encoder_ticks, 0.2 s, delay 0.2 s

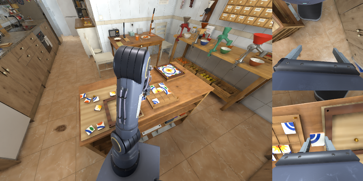R joints 32 -4 -62 114 -1 48 -37, 32 -536 91, 1 1 -100, 83 55 1, 48. L joints -22 10 -1 83 -18 94 21, 405 184 324, 0 0 -100, 0 100 0, 110. Torso joints 513. Base. Head -79 47. Camera -14 -79 666, 13 -67 -73, -98 -20 0
2409,2008,1340,3344,2033,2596,1622,48,1798,2161,2037,2994,1838,3120,2285,110,513,0,0,2048,1153,2582

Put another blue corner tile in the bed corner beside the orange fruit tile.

2718,2243,1307,3176,2394,2717,1175,39,1798,2160,2037,2994,1837,3120,2285,110,513,0,0,2048,1153,2582
